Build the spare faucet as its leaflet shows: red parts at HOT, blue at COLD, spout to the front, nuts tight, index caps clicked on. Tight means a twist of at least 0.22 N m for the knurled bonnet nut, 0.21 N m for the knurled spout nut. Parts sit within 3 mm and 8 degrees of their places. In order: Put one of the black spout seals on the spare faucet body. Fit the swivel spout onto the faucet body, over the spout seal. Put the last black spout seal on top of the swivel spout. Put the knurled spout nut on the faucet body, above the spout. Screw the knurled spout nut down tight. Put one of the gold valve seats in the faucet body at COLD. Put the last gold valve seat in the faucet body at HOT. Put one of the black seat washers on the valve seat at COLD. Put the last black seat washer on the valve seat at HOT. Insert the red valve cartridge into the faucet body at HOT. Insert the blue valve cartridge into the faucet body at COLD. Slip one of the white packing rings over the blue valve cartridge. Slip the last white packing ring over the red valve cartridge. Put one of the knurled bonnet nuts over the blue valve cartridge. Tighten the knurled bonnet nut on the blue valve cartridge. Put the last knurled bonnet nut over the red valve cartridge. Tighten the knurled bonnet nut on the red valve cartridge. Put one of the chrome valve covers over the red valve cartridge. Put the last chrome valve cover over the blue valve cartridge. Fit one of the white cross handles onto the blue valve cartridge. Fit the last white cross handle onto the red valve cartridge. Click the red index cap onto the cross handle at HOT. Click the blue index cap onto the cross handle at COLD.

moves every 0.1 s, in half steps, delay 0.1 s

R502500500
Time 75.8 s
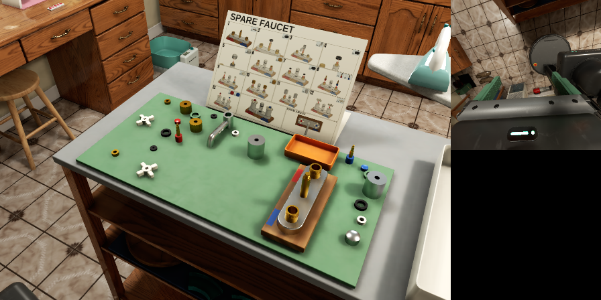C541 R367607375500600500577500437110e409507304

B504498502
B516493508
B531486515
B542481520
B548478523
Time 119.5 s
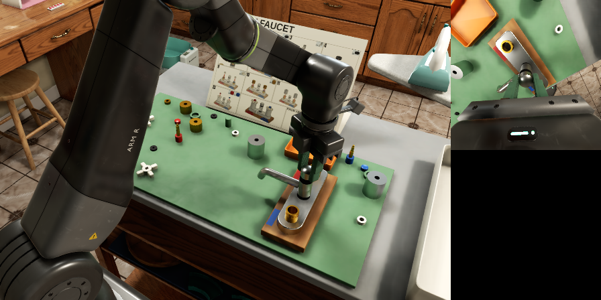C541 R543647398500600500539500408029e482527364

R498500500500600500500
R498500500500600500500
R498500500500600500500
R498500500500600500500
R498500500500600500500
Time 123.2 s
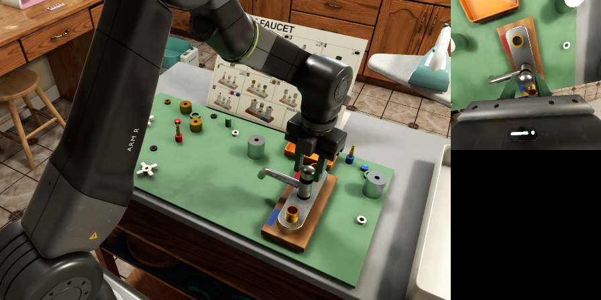C541 R543647398500600500588500453038e482527364

R498500500500390500500
R498500500500390500500
R498498500500392500500
R498498498500392500500
R498498498502390500500
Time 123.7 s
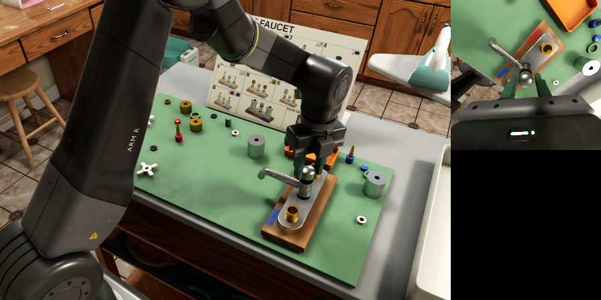C541 R543647398500600500591500542038e482527364

R498498498502390500500
R498498500500392500500
R498498500500392498500
R498498500500390498500
R498498498500390500500
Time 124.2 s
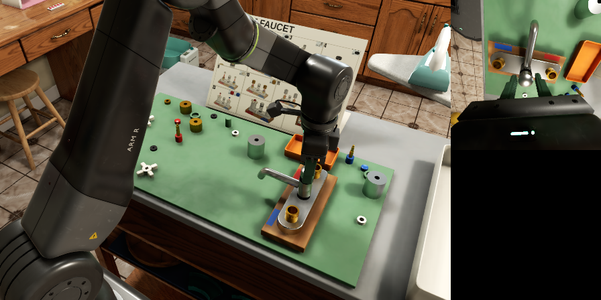C541 R543647398500600500511500599038e482527364

R498498498500398500500
R498498500500436500500
hold
R498500500500496500500
R498500498500500500462
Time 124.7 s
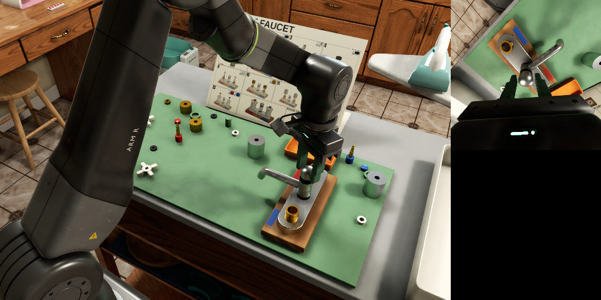C541 R543647398500600500453500588038e482527364

hold
hold
hold
R498498498500508500500
R498498498500546500500
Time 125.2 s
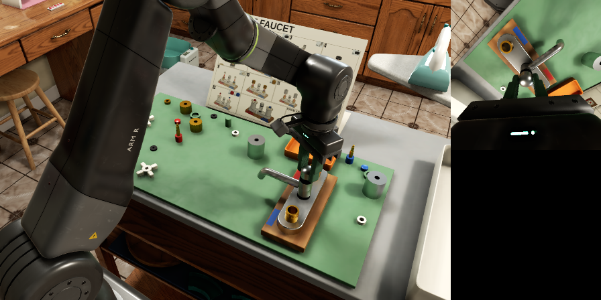C541 R543647398500600500456500590029e482527364

R498498500500586500500
R498498500500606500500
R498498498500608500500
R498498498500608500500
R498498498500610500500
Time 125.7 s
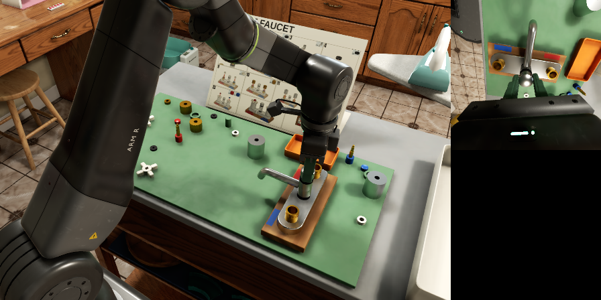C541 R543648398500600500535500594029e482527364

R498498498500610500500
R498498498500610500500
R498498498500610500500
R498498498500610500500
R498498498500608500500
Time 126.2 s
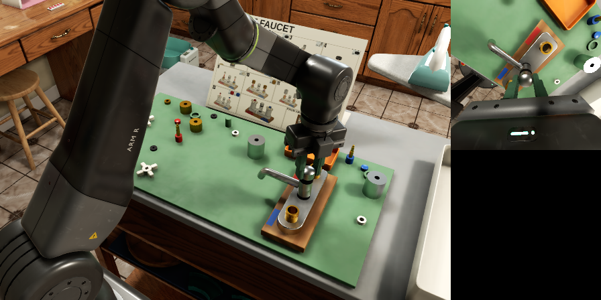C541 R543648398500600500598500518029e482527364

R498498498500608500500
R498498498500610500500
R498498498500610500500
R498498498500610500500
R498498498500610500500
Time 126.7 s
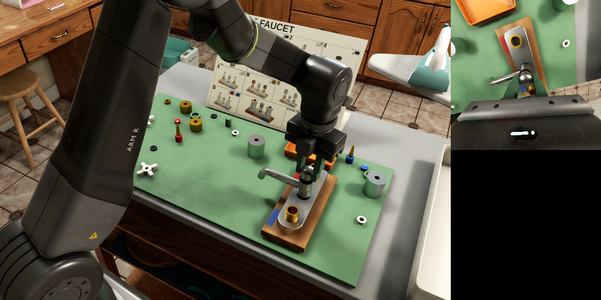C541 R543648398500600500567500426029e482527364

R498498498500608500500
R498498498500608500500
R498498498500610500500
R498498498500610500500
R498498498500610500500
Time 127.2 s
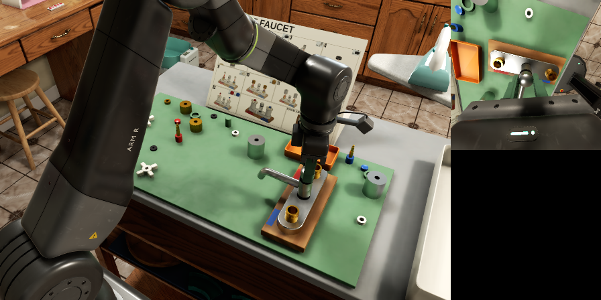C541 R543648398500600500472500404029e482527364

R498498498500610500500
R498498498500608500500
R498498498500608500500
R498498498500610500500
R498498498500610500500
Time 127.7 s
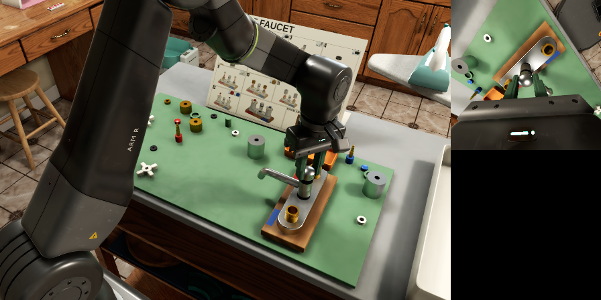C541 R543648398500600500403500474029e482527364

R498498498500610500500
R498498498500602500510
R498498498500564500509
hold
hold
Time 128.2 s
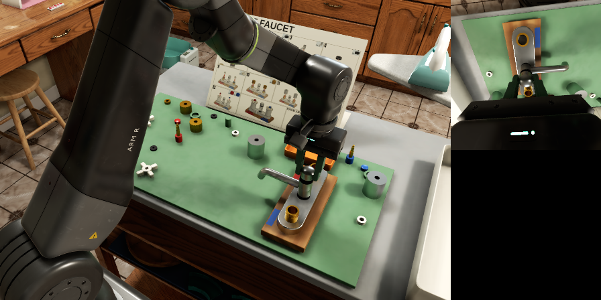C541 R543648398500600500414500551030e482527364

R498498500
R498498500500500500500
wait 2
R498500500500454500500
R498500500502408500500
R498498500502392500500
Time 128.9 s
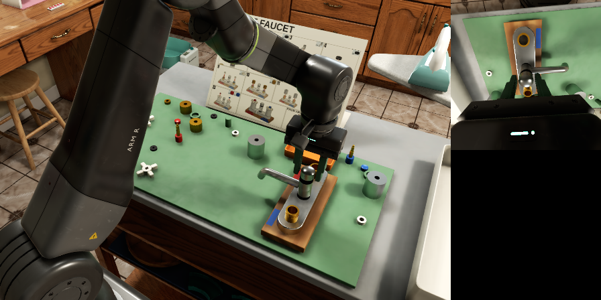C541 R543648398500600500408500540038e482527364

R498498498500392500500
R498498500500390500500
R498498500500390500500
R498498500500392500500
R498498498500392500500
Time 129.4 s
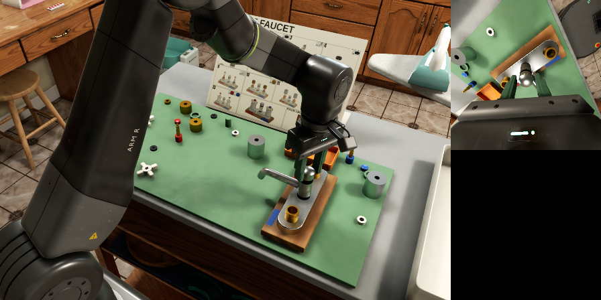C541 R543648398500600500418500442038e482527364

R498498498500390500500
R498498500500390500500
R498500500500390500500
R498500500500392500500
R498498498500392500500
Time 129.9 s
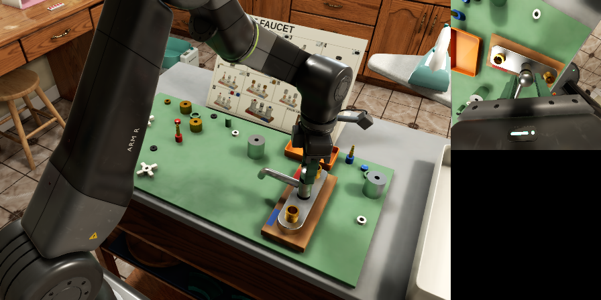C541 R543648398500600500507500400038e482527364

R498498498500390500500
R498498500500390500500
R498498500500392500500
R498498500500392500500
R498498498500390500500
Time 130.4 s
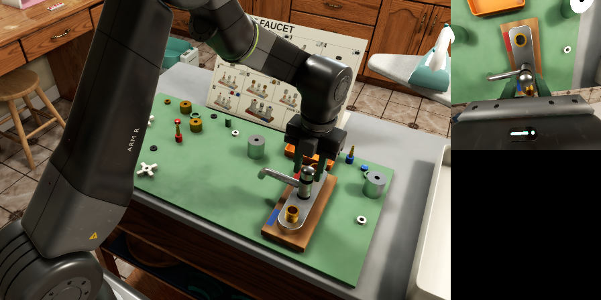C541 R543648398500600500593500462038e482527364

R498500498500390500500
R498500500500390500500
R498498500500390500500
R498498500500392500500
R498498498502392500500
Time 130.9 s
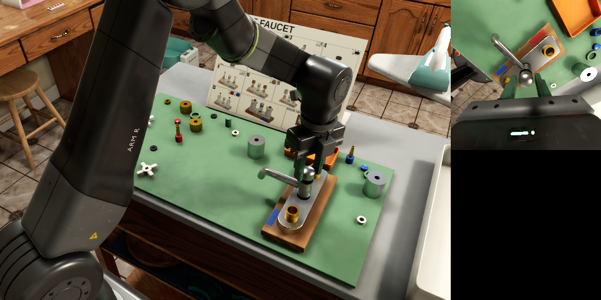C541 R543648398500600500586500552038e482527364

R498498498502390500500
R498498498500390500500
R498498500500392500500
R498500500500392500500
R498498500500398498500
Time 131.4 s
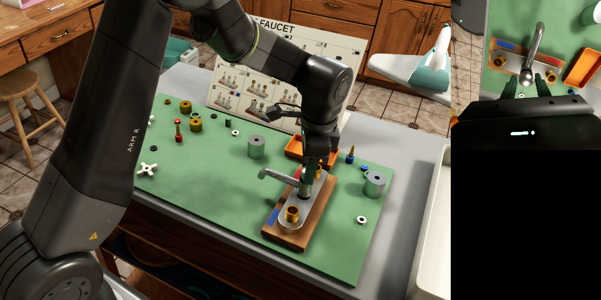C541 R543648398499600500491500600038e483527364

R498498500500436498500
R498498500500476500500
hold
R498498498500502500462
R498498498
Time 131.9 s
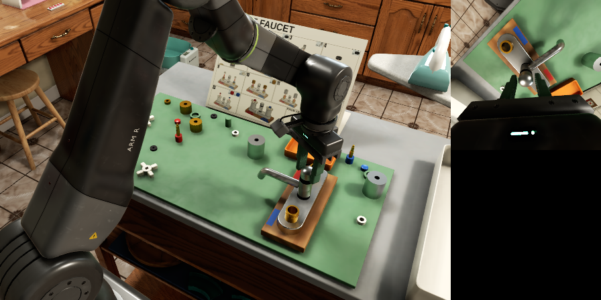C541 R543648398500600500453500588038e482527364

hold
hold
hold
hold
R498500500502506500500
R498500500500544500500
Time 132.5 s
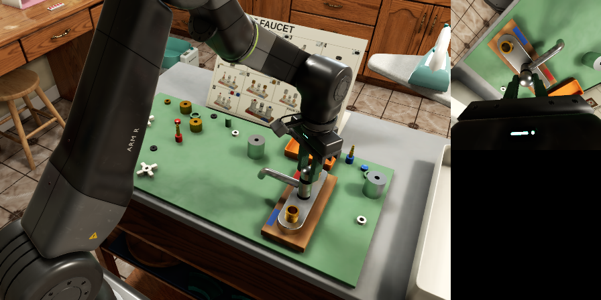C541 R543648398500600500454500589029e482527364

R498500500500586500500
R498500498500606500500
R498500498500610500500
R498500498500610500500
R498500498500610500500
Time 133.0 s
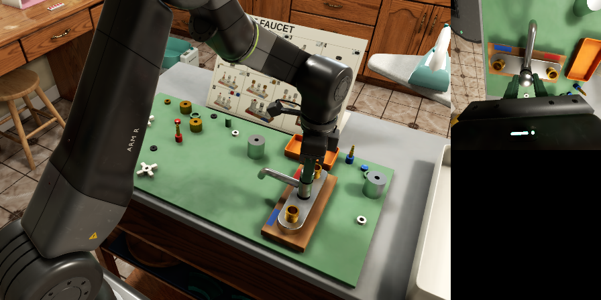C541 R542648398500600500535500594029e482527364

R498500498500608500500
R498500498500608500500
R498500498500610500500
R498500498500610500500
R498500498500610500500
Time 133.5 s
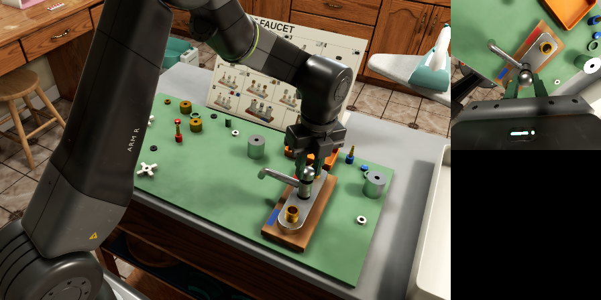C541 R543648398500600500598500519029e482527364

R498500498500610500500
R498500498500610500500
R498500498498608500500
R498500498498608500500
R498500498500610500500
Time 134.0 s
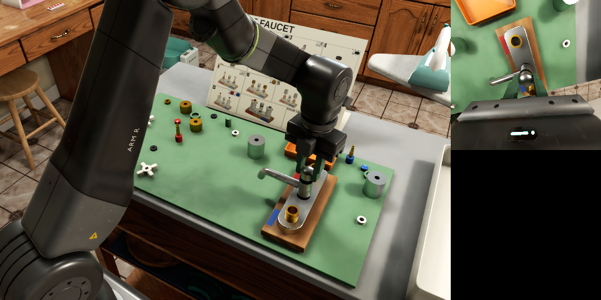C541 R543648398500600500567500426029e482527364

R498500498500610500500
R498500498500610500500
R498500498500610500500
R498500498500608500500
R498500500500608500500
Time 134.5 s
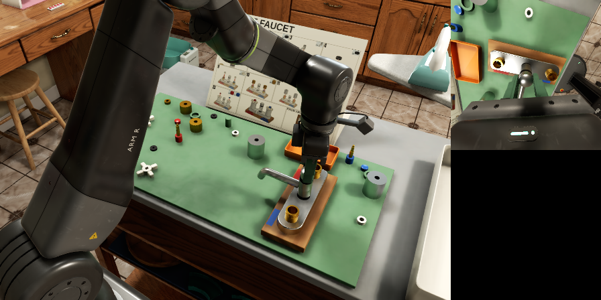C541 R543648398500600500472500404029e483527364

R498500500500610500500
R498500500500610500500
R498500500500610500500
R498500500500610500500
R498500500500608500500
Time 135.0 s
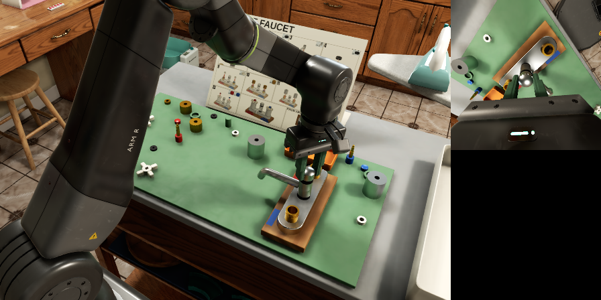C541 R543648398500600500403500474029e483527364

R498500500500608500500
R498500500500602500510
R498500500500564500509
R498500500500524500500
hold
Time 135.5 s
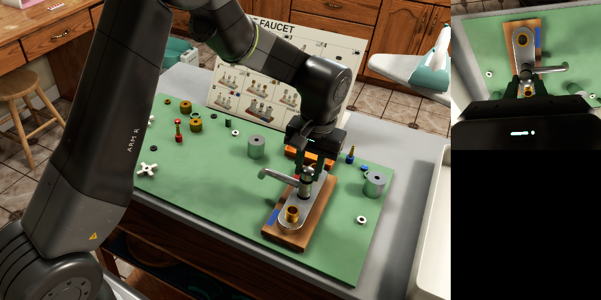C541 R543648398500600500414500551039e482527364

R498498498
hold
hold
hold
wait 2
R498498500500454500500
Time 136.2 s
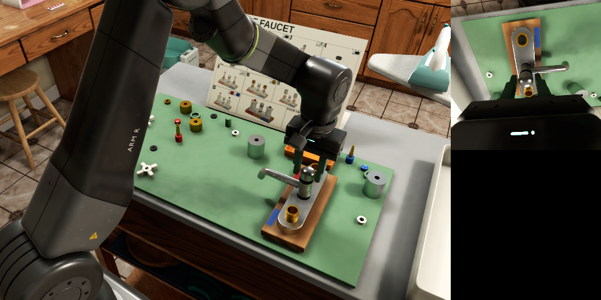C541 R543648398500600500414500551038e482527364

R498498500500408500500
R498498500500392500500
R498498498500392500500
R498498498500390500500
R498498500500390500500
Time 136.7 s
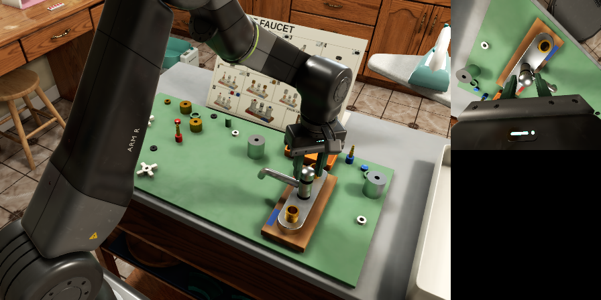C541 R543648398500600500405500470038e482527364

R498500500500392500500
R498500500500392500500
R498498498500390500500
R498498498500390500500
R498498498500392500500
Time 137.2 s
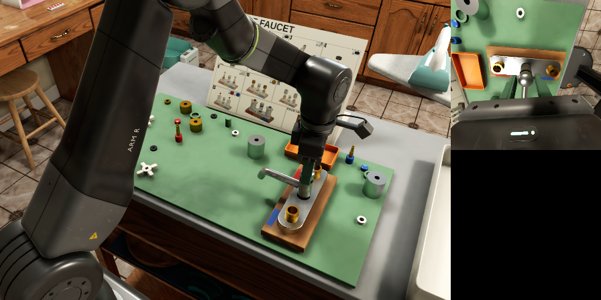C541 R543648398500600500476500403038e482528364

R498498500500392500500
R498498500500390500500
R498500500500390500500
R498500500500390500500
R498498500500392500500
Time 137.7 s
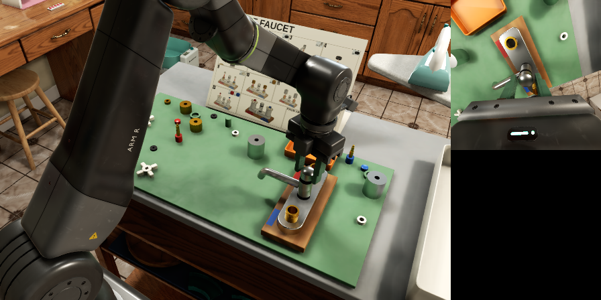C541 R543648398500600500570500429038e482528364

R498498498500392500500
R498498498500390500500
R498498498500390500500
R498498500500390500500
R498498500500392500500
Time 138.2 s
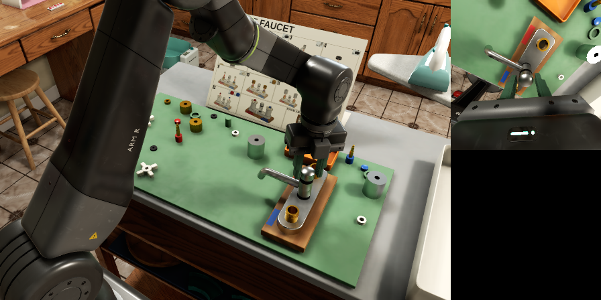C541 R543648398500600500597500523038e483528364

R498500500500392500500
R498500500500390500500
R498498500502390500500
R498498498502390500500
R498498498500392498500
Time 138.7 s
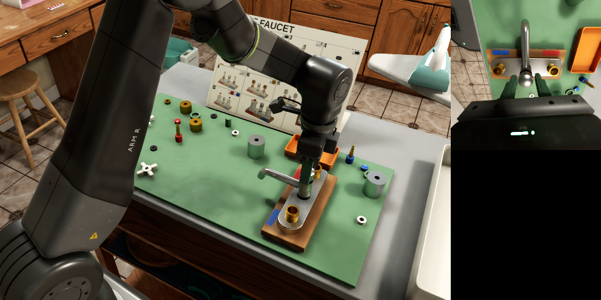C541 R543648398499600500521500598038e483528364

R498498498500392498500
R498498500500398500500
R498498500500436500500
R498498500500476500500
hold
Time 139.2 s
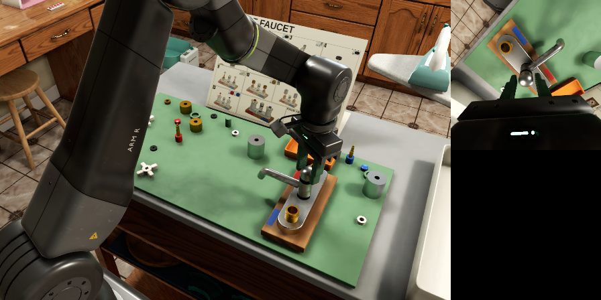C541 R543648398500600500454500589038e482528364

R498500498500502500462
hold
hold
R498498500
hold
